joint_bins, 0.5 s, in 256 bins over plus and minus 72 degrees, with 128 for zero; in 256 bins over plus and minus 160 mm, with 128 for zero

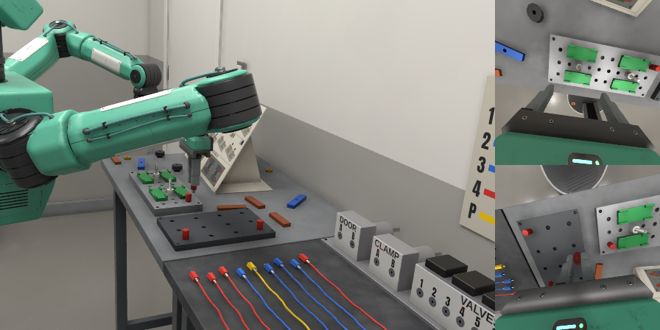R joints 116 42 -110 119 -74 80 -96, 488 -166 118, 0 0 -100, 21 98 0, 14. L joints 120 37 -113 116 110 -77 60, 499 140 134, 0 0 -100, -20 -98 0, 92. Torso joints 601. Base. Camera -164 -1265 549, 57 77 -29, 81 -58 6

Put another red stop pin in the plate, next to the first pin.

124 105 131 128 127 120 151 17 128 128 128 128 128 128 128 213 127 128 128 128
